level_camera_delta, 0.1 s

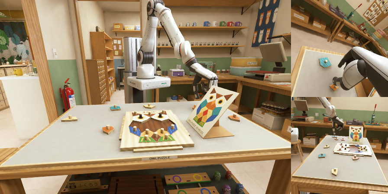R 333 215 744, -1 100 -1, 89 0 -46, 27, tips 21 33 177, 21 100 179, 9 62 105, -14 57 94, -30 55 85. Base. Camera 1119, 0 27 96, 100 1 0

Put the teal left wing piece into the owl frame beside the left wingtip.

R535499519500493499499t500500500i500499500m500500500r500500500l500501499 B500500500
